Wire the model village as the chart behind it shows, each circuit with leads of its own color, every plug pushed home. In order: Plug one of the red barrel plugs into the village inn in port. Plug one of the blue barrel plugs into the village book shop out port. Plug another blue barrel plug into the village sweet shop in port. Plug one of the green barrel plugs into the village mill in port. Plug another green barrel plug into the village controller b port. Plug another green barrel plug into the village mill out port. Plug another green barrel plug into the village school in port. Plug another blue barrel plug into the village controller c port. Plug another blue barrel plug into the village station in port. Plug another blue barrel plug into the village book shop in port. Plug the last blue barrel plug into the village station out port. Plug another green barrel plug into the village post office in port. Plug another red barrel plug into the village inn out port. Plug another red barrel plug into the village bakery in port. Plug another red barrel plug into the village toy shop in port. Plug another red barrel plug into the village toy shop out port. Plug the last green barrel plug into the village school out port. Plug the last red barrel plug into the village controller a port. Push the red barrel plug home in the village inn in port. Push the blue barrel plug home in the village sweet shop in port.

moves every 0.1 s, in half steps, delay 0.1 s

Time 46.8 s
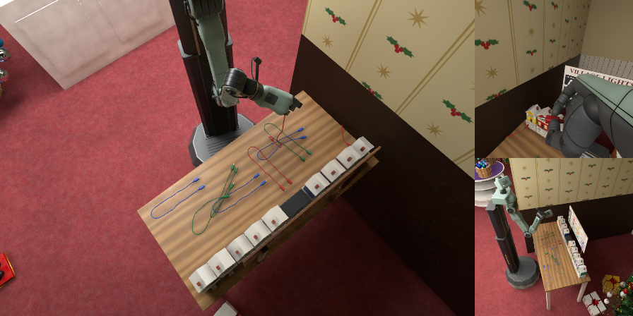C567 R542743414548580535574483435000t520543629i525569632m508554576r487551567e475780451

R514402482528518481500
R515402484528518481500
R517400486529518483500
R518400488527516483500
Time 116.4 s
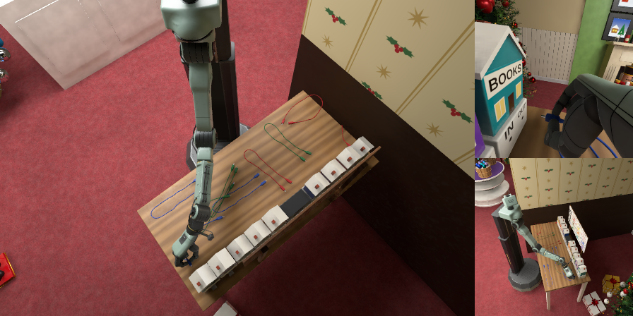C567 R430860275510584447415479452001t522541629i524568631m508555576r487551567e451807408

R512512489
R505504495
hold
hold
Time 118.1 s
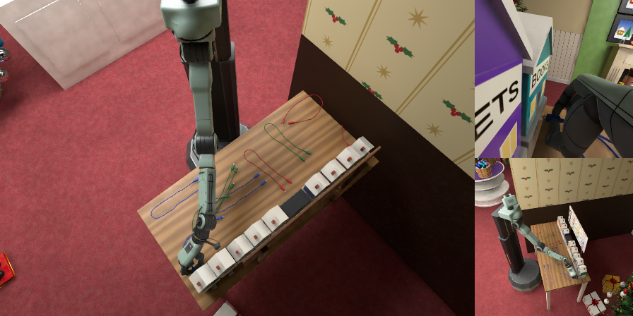C567 R435862268509586450416479449001t521542628i524568631m508555576r487551567e454799398

R505500497500498500500
hold
hold
R509500494
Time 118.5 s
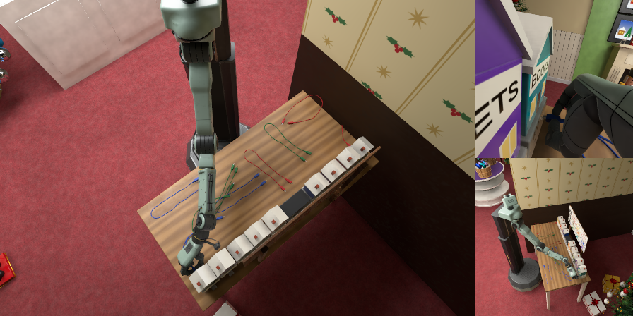C567 R435862268509586450417479449001t521542628i524568631m508555576r487551567e453800398

R512500489
R513498487
R513498487t506516492
R515498486
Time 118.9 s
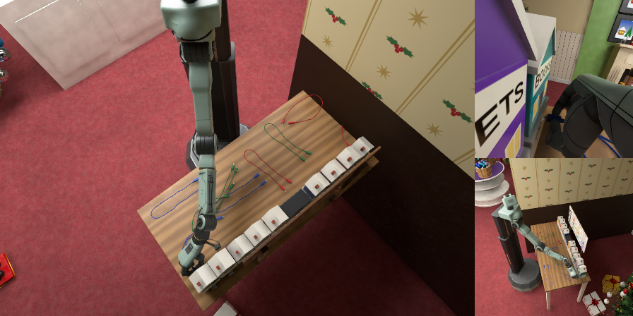C567 R436862267509586451417479449001t519542628i524569631m508555576r487551567e454798396

R517498484
hold
R512496489
hold
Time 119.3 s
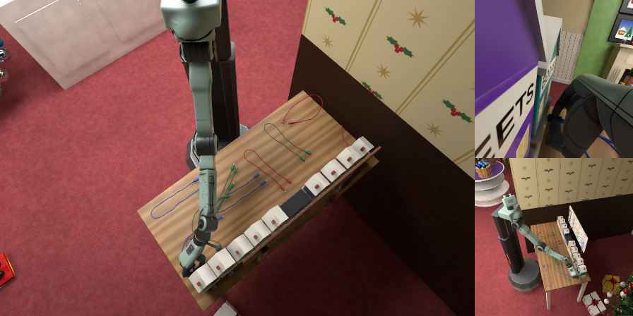C567 R437862266509586451417479449001t520542628i524568631m508555576r487551567e454797395

hold
R505496497t503508497i502491495
R499496502t500499500i500499500
R499498502i500501500
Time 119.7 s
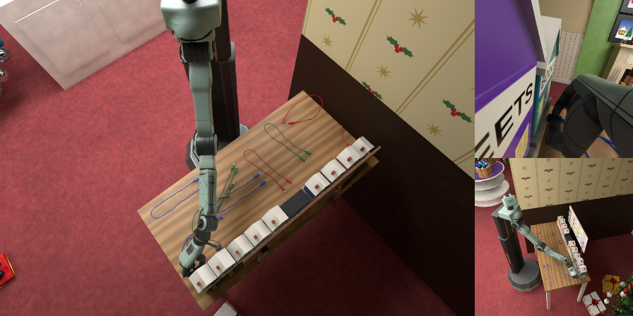C567 R437862266509586450417479449001t520542628i524568631m508555576r487551567e454798396

R499498502500500502500
R499494504t500499500i500501500
R497488507i500501499
R496478511t500495500i499505499m500500501r500500501
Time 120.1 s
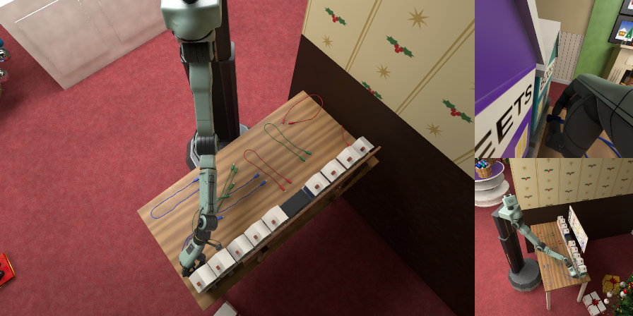C567 R437861267509586451417479448004t520540628i524571631m508555576r487551567e454799398

R497472515t501495500i499507499m500499506r500498506
R496468517t502496500m500500507r500499506
R496468517m500500507r500499506
R499478513m500500507r500499506
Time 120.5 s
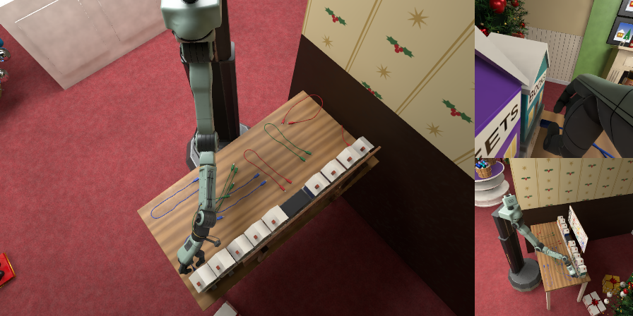C567 R436855270509586450417479449011t521535628i523577630m508554582r487550573e454803402

R499488506m500499506r500499506
R500494502t501500500m500500503r500499504
R500498500m500500502
Rm500499502
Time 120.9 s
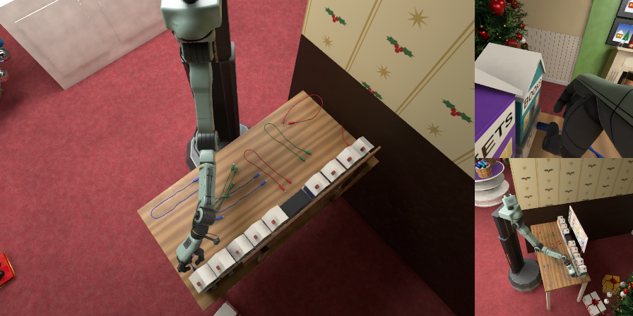C567 R436852271508587451417479448011t522535628i523578630m508553588r487549579e454805404

R502498500r500500501
hold
R500488500e500490500
R500472500e500474500
R500460500e500462500
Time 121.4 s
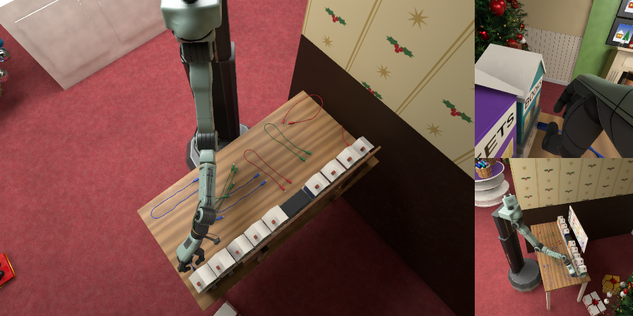C567 R436851271509587451417479448011t522535628i523578630m508552590r487549580e454804404

R500460500e500458500
R498468500e500462500
R498482500e500478500
hold
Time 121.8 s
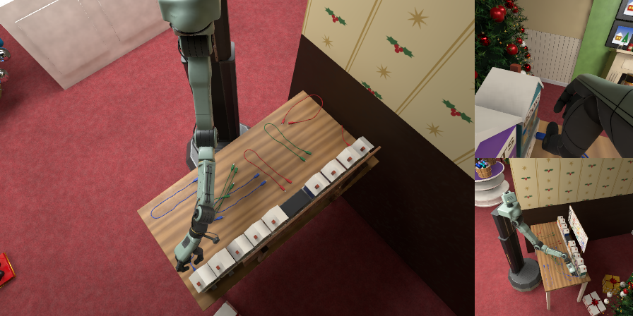C567 R436842271509586450417479448011t522535628i523578630m508552590r487549580e454796404

hold
hold
hold
R503502512500492498500
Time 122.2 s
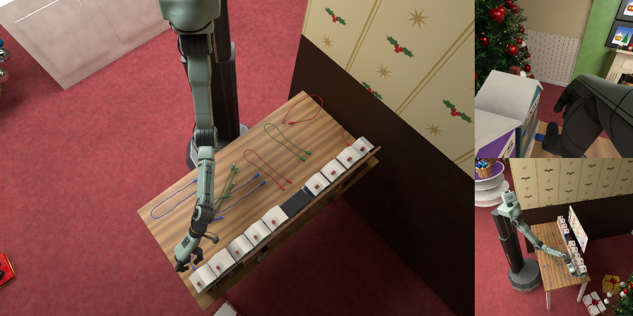C567 R436842271509587451417479448011t522535628i523578630m508552590r487549580e454795404

R506506523501484498500
R507512539503472497500
R510514549503464495500
R509516555504460493500
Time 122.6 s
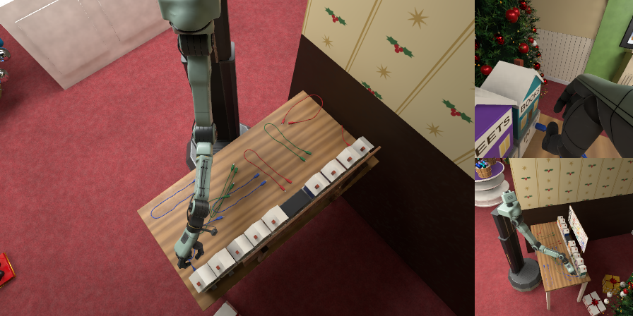C567 R438844278518587454426481436011t522535628i523578630m508552590r487549580e452799411

R511516555504460493500
R513516555505460495500
R515516554505458495500
R516518558507454494500
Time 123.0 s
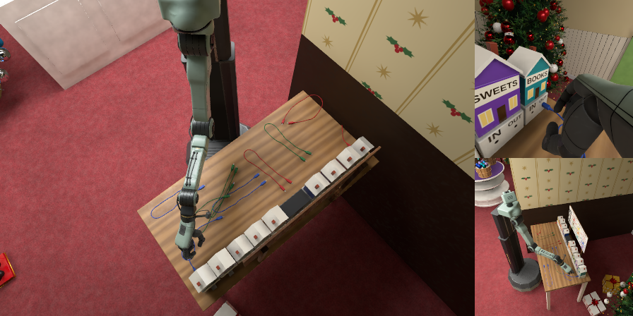C567 R441847290533588465448486416011t522535628i523578630m508552590r487549580e448805422

R514520560507452494500
R516520566509448496500
R520522575511442495500
R522522577511442495500
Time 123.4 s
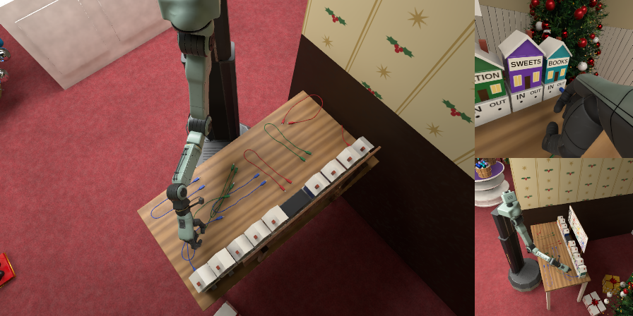C567 R446852306545588485482493402011t522535628i523578630m508552590r487549580e444807427

R521522571510444498500
R515516556508454498500
R511512538508468498500
R507506521506482499500
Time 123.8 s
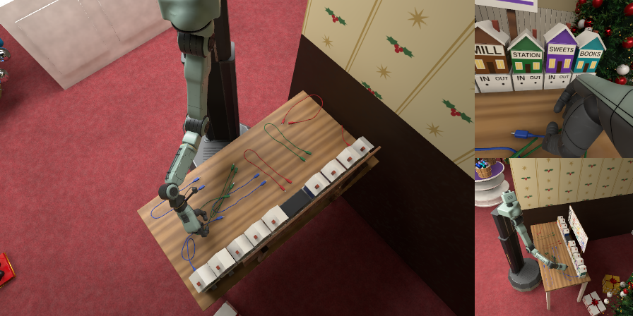C567 R450856320547588507519498402011t522535628i523578630m508552590r487549580e440807427

R502502508
hold
hold
R500500500
R507506504
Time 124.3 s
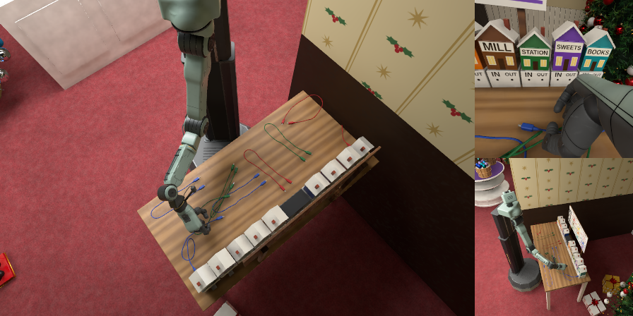C567 R450856322547587511524500403011t522535628i523578630m508552590r487549580e440806426

R516512508
R529522512
R541528517
R541532519
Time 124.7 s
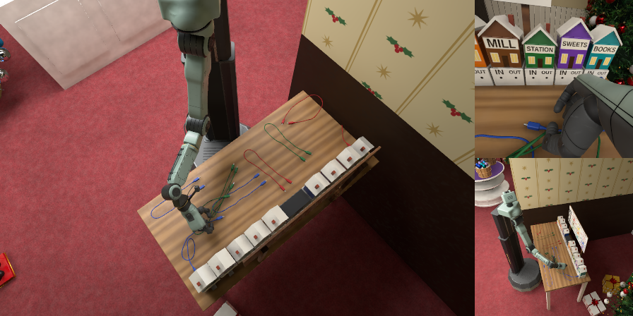C567 R455860324547587512524500403011t522535628i523578630m508552590r487549580e441807427

R535530516500500500500
R525530511t500500501
R514526507
R507520503
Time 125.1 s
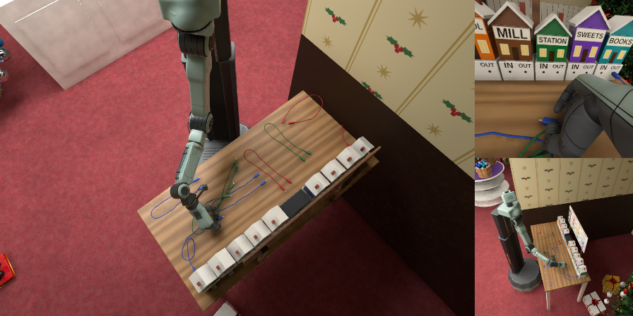C567 R462867327547587512524500403011t523536628i523578630m508552590r487549580e445809431

R504512501
R502504501500498500500
hold
R500502500
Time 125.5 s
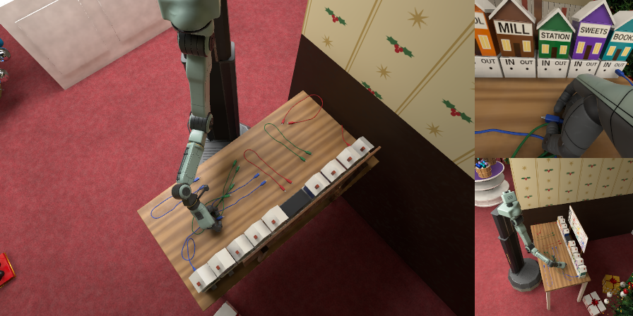C567 R463869328547587512525500403011t522536629i523578630m508552590r487549580e445809431

hold
Ri500499500
R500500500t500504500i501496501
hold
Ri501495500
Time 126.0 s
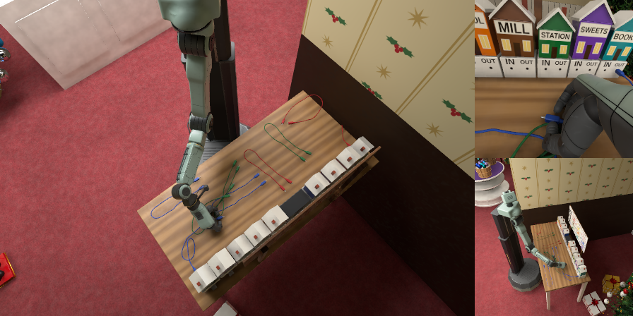C567 R463869328547587512525500403010t522536629i524577631m508552590r487549580e445809431

Ri500494500
Rt499502500i500494500
Ri500495500
Rt499504499i500500499
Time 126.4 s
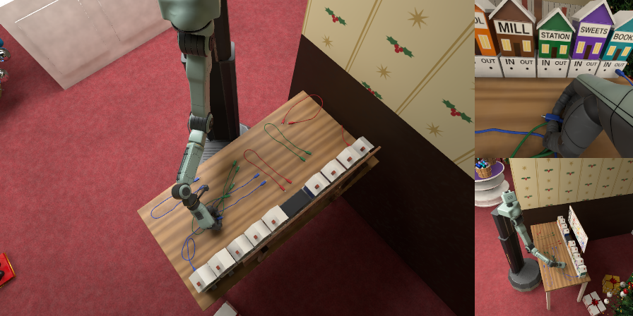C567 R463869328547587512525500403004t523539629i524570631m508552590r487549580e445809431

Rt500505499
Rt500506499
hold
Rt500502498i500498499
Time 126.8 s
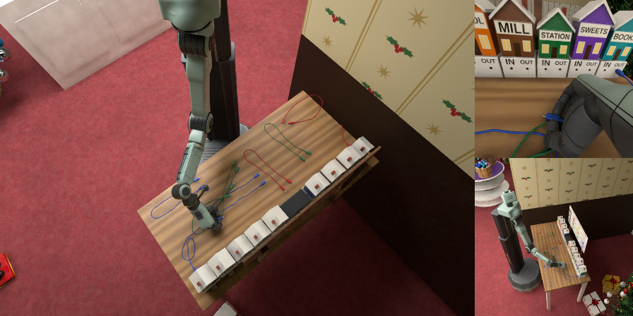C567 R463869328547587512525500403002t522541630i524571631m508552590r487549580e445809431

Rt501508495i502492496m500500497r500500498
Rt502515492i503486493m500499496r500500496
Rt502518490i503483490
R500494500i503484491m500500496r500500496
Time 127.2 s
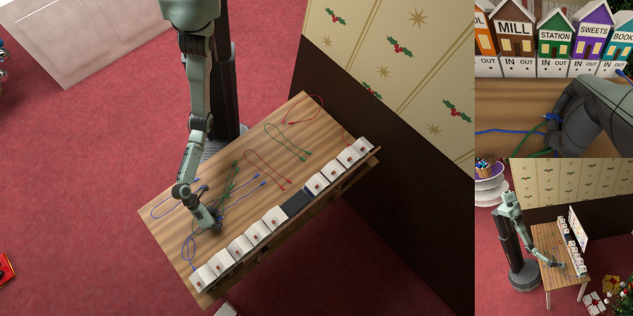C567 R463869328547587512525500403000t523542629i525570630m508552587r487549577e445809431

R500488500i500484491m500500496r500500497
R500476500500502500500t503517491m500500496r500500497
R500462500i493487493m500500496r500500497
R499456494502508500500t504517491i495486492m500500496r500501497
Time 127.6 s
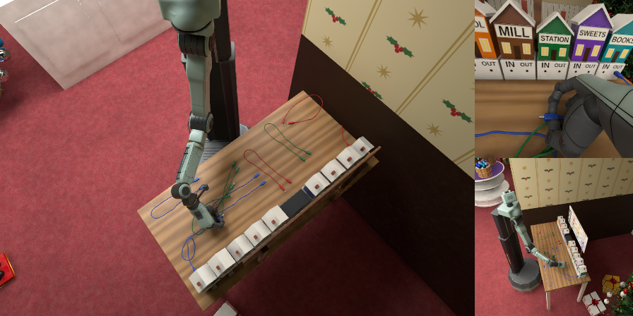C567 R463866328547587512524500403000t521543628i533568630m508552583r487549574e445809432

R497458488504518501500t504518491i497484491m500500496r500501497
R493464479504530501500i502482489m500501497r500501497
R491472469506544501500m500501498r500501497
R490478465509552502500m500501498
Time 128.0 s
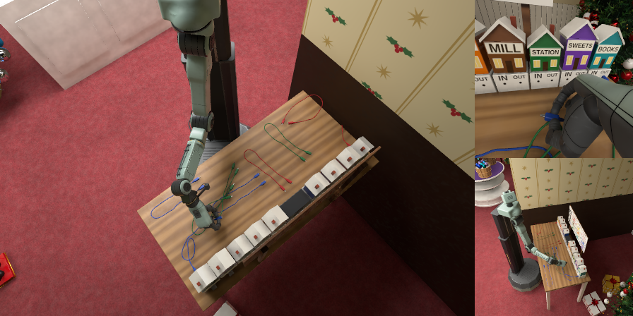C567 R461856324548587506506503400000t520543629i524570632m508552577r487550569e447810435

R492482465509556502500t505519490m500502498r500501498
R491486463508558500500r500501499
R489492462508558500500
R489498462508556498500
